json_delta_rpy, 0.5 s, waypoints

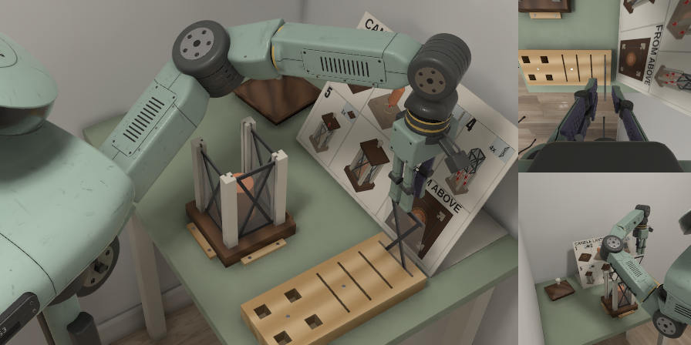R 600 -375 1009, 0 0 -100, 91 -41 0, 24. Base. Camera -184 -612 1855, 58 39 -72, 56 -83 0

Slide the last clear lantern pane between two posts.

{"arm": {"position": {"x": 1.5, "y": -0.5, "z": -85.5}, "rotation": {"roll": -0.3, "pitch": -0.2, "yaw": 0.2}}}
